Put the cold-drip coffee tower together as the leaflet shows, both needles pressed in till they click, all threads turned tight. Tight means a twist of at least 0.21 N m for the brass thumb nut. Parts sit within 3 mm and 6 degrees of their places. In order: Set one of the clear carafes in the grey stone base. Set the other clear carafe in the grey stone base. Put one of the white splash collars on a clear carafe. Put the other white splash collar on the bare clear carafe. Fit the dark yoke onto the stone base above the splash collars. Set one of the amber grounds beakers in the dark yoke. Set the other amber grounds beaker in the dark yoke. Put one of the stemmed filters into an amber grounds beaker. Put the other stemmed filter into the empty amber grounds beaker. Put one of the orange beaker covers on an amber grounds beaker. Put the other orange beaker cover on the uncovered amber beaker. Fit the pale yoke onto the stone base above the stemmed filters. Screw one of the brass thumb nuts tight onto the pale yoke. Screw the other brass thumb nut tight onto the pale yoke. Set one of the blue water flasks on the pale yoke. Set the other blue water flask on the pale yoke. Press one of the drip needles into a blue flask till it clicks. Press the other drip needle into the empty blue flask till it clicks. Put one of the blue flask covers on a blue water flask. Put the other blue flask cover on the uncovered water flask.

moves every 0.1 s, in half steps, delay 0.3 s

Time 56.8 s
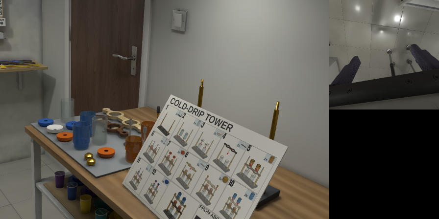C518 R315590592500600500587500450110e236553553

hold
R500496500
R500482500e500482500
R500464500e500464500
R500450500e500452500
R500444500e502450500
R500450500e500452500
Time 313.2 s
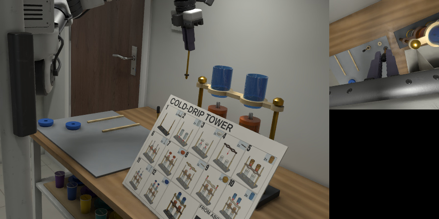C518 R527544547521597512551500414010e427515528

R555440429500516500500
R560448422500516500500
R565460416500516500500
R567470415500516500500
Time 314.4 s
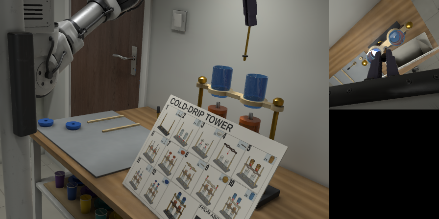C518 R564520499523597505524500403010e469505511

R505556497
R500562500
R500568500
R500566500
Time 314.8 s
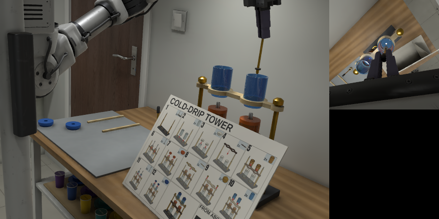C518 R569528491523597505520500402010e476508509

R500556502
R500542500
R500524500
hold
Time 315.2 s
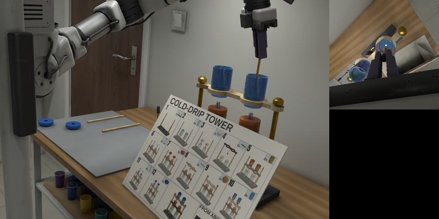C518 R570541491524597505520500402010e474514514

hold
hold
R500506500
R500512500
R500514502
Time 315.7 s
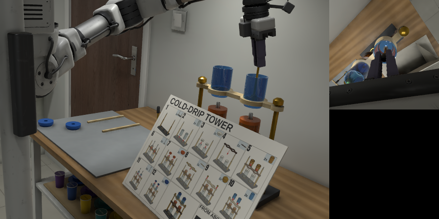C518 R570546491524597505520500402010e473517515

R500512502
R500510500
R500508500
R500506500
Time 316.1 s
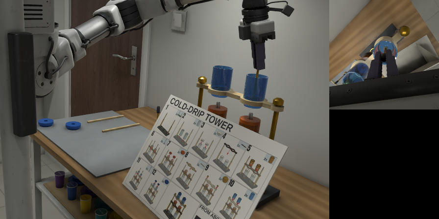C518 R570548491523597505520500402010e473518516

hold
hold
hold
R500508500
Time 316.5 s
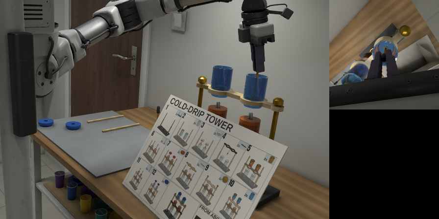C518 R570550491524597505520500402010e473519516

R500518500
R500524500
R500522500
R502524500
hold
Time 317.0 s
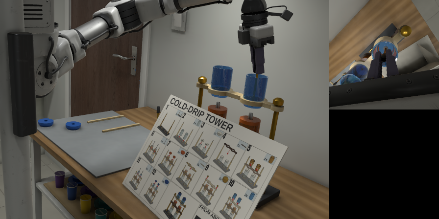C518 R570551491524597505520500402010e473520517

R502514502
R502504502
R500494500
R500486500
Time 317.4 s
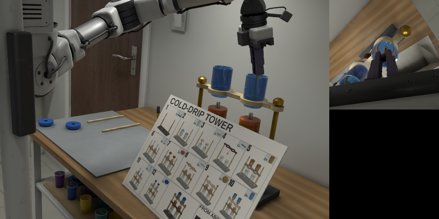C518 R569551491525597506520501402010e473520517

hold
hold
R500498500
hold
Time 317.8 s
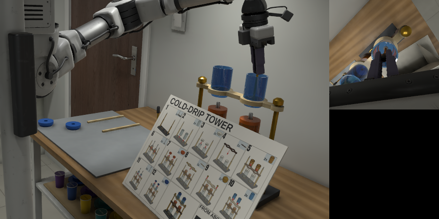C518 R570550491523597505520500402010e473519516

hold
hold
R500504500
R500508500
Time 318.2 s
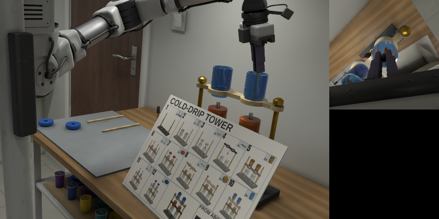C518 R570550491524597505520500402010e473519516

R500510500
R500508500500500500522
hold
hold
hold
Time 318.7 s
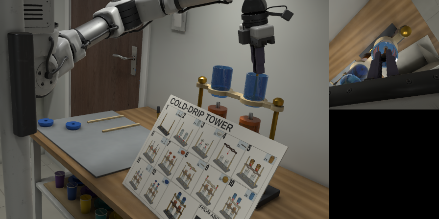C518 R570551491524597505520500402010e473520517

R500498500
R500484500
R500464500
R496440501500496500500
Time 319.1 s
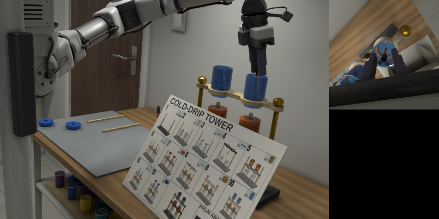C518 R570551491524597505520500402032e473520517

R491430509500494500500
R478442525500490500500
R465466545500486500500
R448492567500484500500
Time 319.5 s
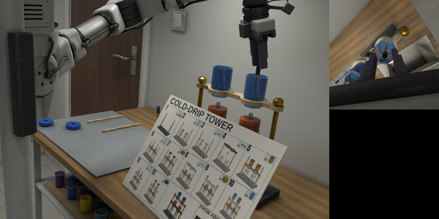C518 R570545491523597505521500402032e473516515

R435508584500484500500
R428522591500484500500
R428530591500482500500
R428536591500482500500
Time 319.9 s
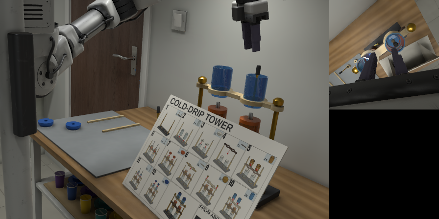C518 R563536500523597507530500405032e467513517

R428536591500480502500
R428534591500478502500
R428534591500478500500
R428536591500478500500
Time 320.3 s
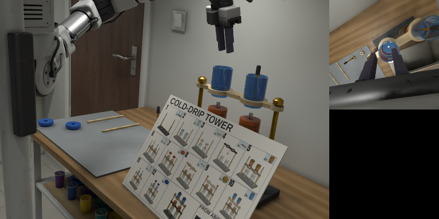C518 R548542519523597510541500409032e450516525

R428536591500478500500
R430536591500478500500
R430536591500478500500
R430544589500478502500
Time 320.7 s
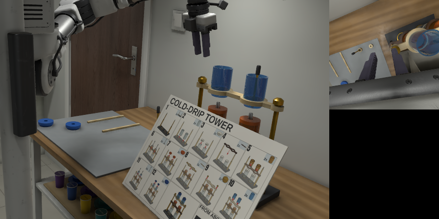C518 R534549538521597513555500416032e435521530

R433552583500476502500
R441564574500476500500
R448574567502478500500
R458590554502480500500
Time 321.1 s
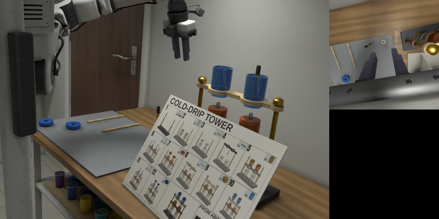C518 R519557557518597516567500426032e422526532

R466600541500482500500
R478604527500484500500e481558505
R488598516500488500500
R495578507500492500500
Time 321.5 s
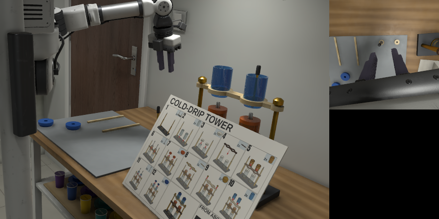C518 R508573571515597519578500438032e414534533

R497552504
R498524500
hold
R500500500
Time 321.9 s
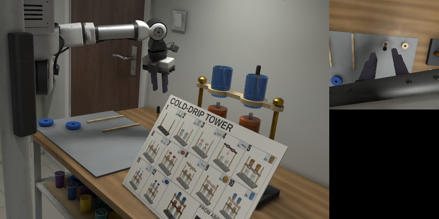C518 R505592575513597520583500445032e411544533

hold
R500502500
R500514502
R502530502
R502546502
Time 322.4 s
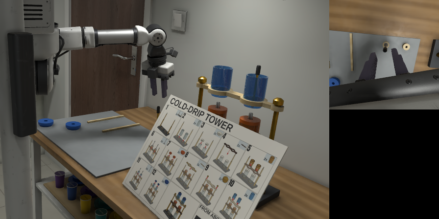C518 R505595575513597520584500445032e411546533

R502552502
R500552502
R500544502
R500534500
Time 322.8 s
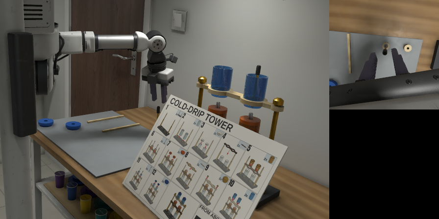C518 R505602575513597520584500445032e411548534

R500524500
R500514500
hold
hold
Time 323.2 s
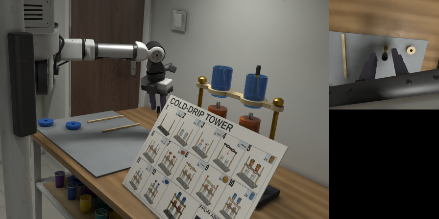C518 R505611575513597520584500445032e411553534

R500500500500500500468
hold
hold
hold
hold
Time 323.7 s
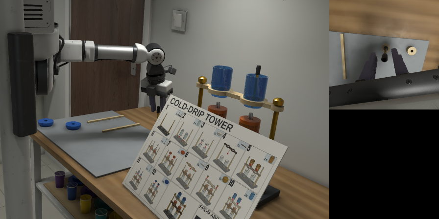C518 R505612576513597520584500445032e411553534

hold
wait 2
R500482500
R500464500
R500444498
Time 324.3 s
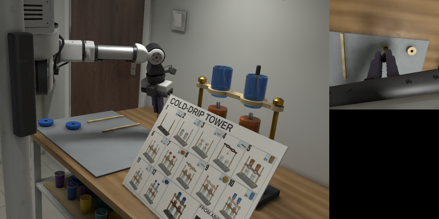C518 R505612576513597520584500445010e411553534

R502430498502502500500
R505408495500506500500e506462501
R508392489500510500500
R512386484500512500500
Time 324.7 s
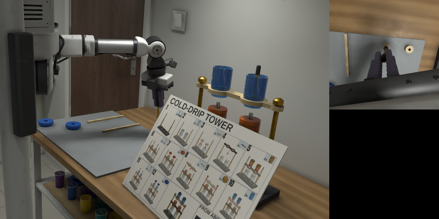C518 R505604575513597520584500445010e411550534

R517386478500512500500
R522386471500514500500
R528392464500516500500
R530402458500516500500
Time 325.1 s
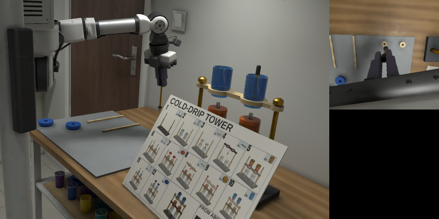C518 R507582573515597520580500439010e412540533

R533412456500516500500
R538416449500516502500
R543416440500518502500
R551418431500518500500
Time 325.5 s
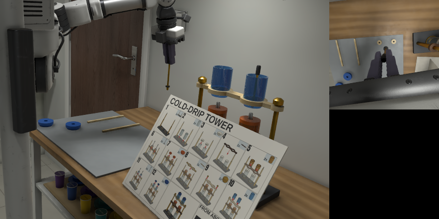C518 R513560565517597518573500431010e417529532

R553426427500518500500
R558432422498518500500
R561438418498516500500
R563444414500514500500
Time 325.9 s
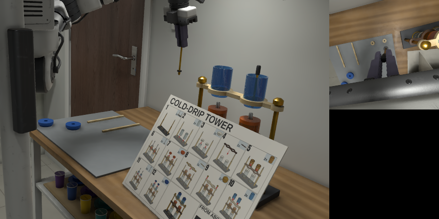C518 R522543552518597516563500423010e425520530

R563452412500512500500
R565456413500512498500
R565460413500510498500
R558472422500510500500
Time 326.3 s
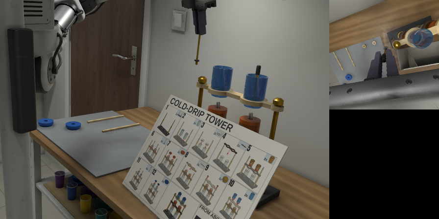C518 R534531535520597513554500416010e438512527

R548486434500510500500e554492474
R530506458
R515526478500504500500
R505548493
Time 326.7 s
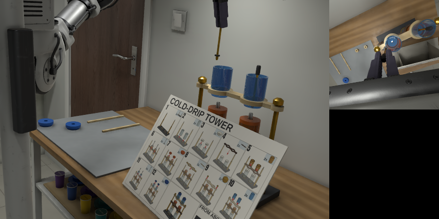C518 R546524518521597512548500412010e451506521

R502564498
R500572502
R500570502
R498558502
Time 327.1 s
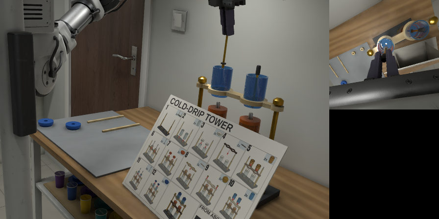C518 R550530513521597512546501411010e455508520

R500544500
R500524500
hold
R500500500
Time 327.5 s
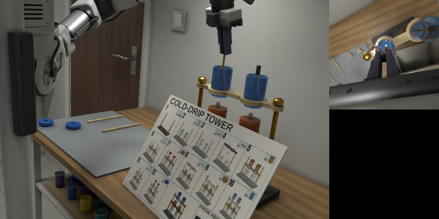C518 R550543514521597511546500411010e452515524

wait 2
R500506500
R500514502
R502516502
R502514502
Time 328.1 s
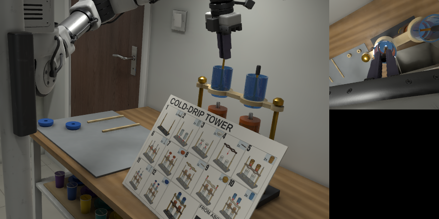C518 R550546514521597511546500411010e452516525

R500512500
R498510500
hold
R500502500
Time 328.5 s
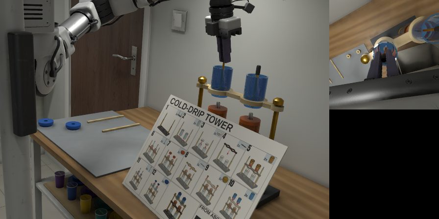C518 R550549514521597511546500411010e452517525

hold
hold
R500508500
R500518500
R500524500
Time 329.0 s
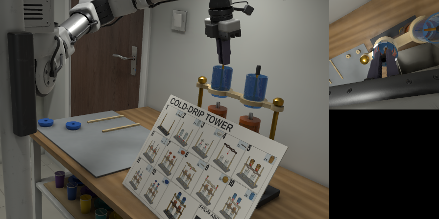C518 R550550514521597511546500411010e452518526

R500524500
hold
hold
R502514500
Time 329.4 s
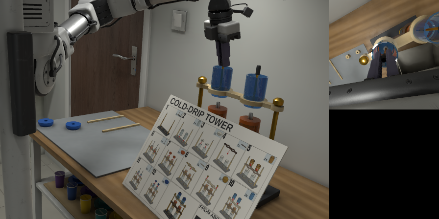C518 R550551514522597512546501411010e451519526

R502504500
R502496500
R500488500
R500486500
hold
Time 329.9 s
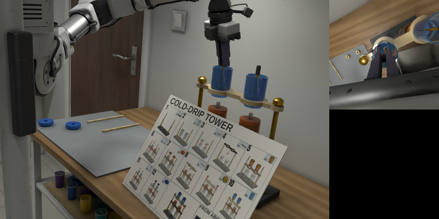C518 R550552514521597511546500411010e451519526

R500498500
hold
hold
R500504500
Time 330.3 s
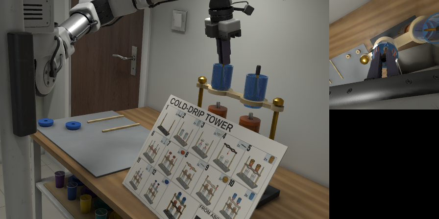C518 R550550514521597511545500411010e452518526

R500508500
R500510500
R500508500500500500522
hold
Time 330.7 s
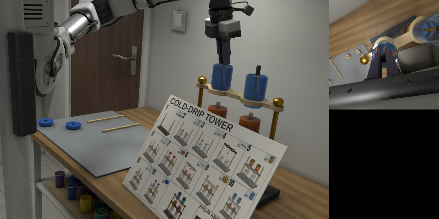C518 R550550514521597511546500411010e452518526

R500502500
hold
hold
hold
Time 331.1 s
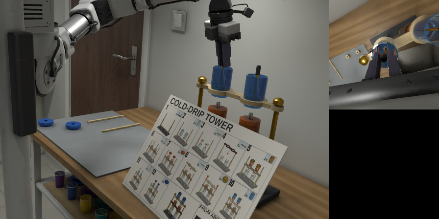C518 R550552514521597511546500411023e451519526

R500498500
R500482500
R500462500500500500540
R496440501498496500540
R487430506498492502540
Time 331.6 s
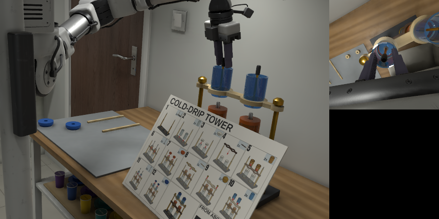C518 R550551514521597511546500411032e451519526

R467446517497486504540
R445472530497480506527
R421502545497478506500
R407520555497478506500
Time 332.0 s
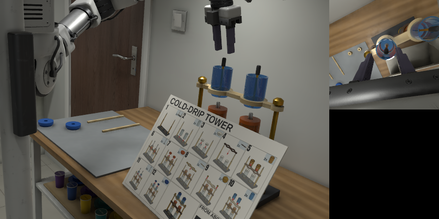C518 R548539515520597511549500413055e452514524

R401536558495478507500
R401542556493476507500
R403546555493474507500
R403544555493472507500
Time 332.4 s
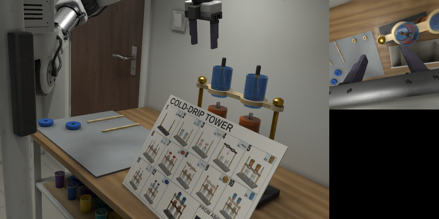C518 R532540525515598512562500421075e440513526

R401546554493470507500
R401546554493470507500
R403546555493470507500
R403544553491468507500e423508485
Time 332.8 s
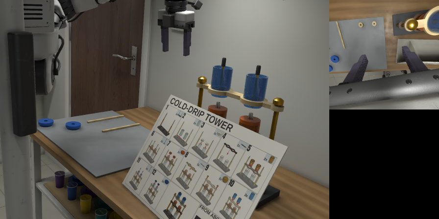C518 R511549536508599509576500434075e422518529

R403546553489466506500e425496477
R403544553491466505500e429502477
R403544555491468505500e436520483
R403544555489468504500e442526483
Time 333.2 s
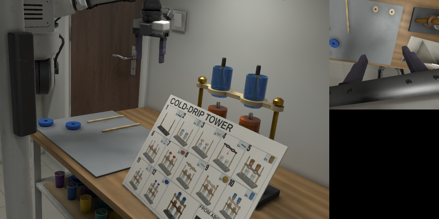C518 R491559548502600504588500453075e405523528

R403546553490466503500e446526482
R405544553490466503500
R405544553490468503500
R405544553490468501500
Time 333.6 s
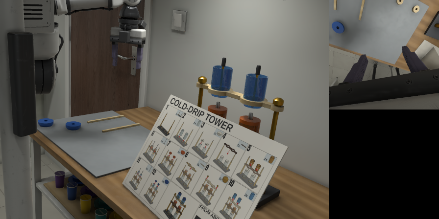C518 R471568559499600497597500475075e391526524

R405546553490468501500
R407546553492468501500
R410552551492470499500
R414560550490470499500
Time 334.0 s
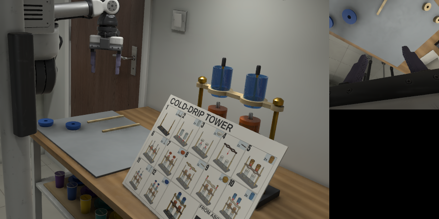C518 R452578570500599489600500499075e382531520

R421572545490470499500
R431584541492470499500
R447596533492472497500
R460604524494474497500
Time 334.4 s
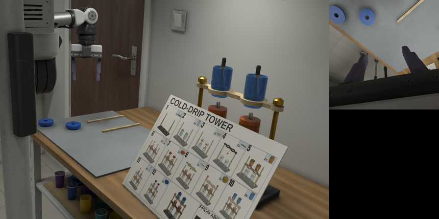C518 R433589581504598482598500521075e376538518

R473606516494478499500
R484600510496484499500
R493578505498490498500
R498552502
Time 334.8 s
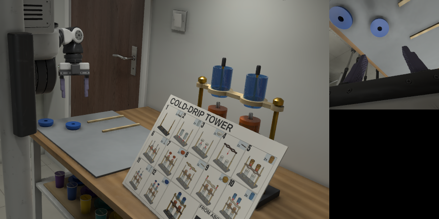C518 R423609587510597478592500539075e375549519

R500524502
hold
R500500500
hold
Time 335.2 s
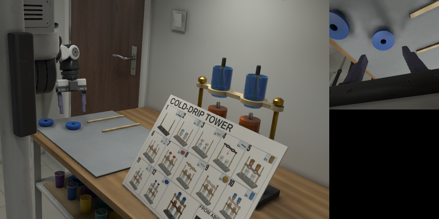C518 R422624588512597477589500545075e376557519

R500502500
R502516500500498500500
R502534500
R500548500
R500552500
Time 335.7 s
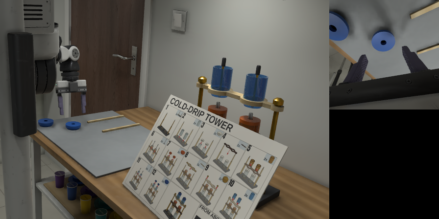C518 R422624588512597477589500545075e376558519

R500542500
R500530500
R500514500
hold
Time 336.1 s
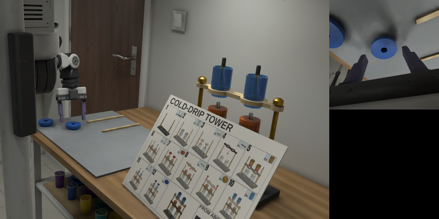C518 R422633588512597477589500546075e377562519

R500500500
R500500500500500500476
hold
hold
